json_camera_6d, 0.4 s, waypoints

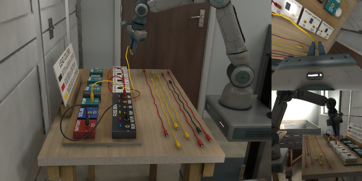R -18 -217 1428, -22 79 57, -59 -57 57, 11. Base. Camera 1266, 3 -93 -36
{"arm": {"position": [-0.018, -0.217, 1.428], "rotation": [-0.778, 0.209, -0.593, -0.589, -0.572, 0.571], "gripper": 0.011}, "base": [0.000, 0.000, 0.000]}

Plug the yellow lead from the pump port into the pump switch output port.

{"arm": {"position": [-0.046, -0.216, 1.422], "rotation": [-0.847, -0.078, -0.525, -0.400, -0.558, 0.727], "gripper": 0.000}, "base": [0.000, 0.000, 0.000]}
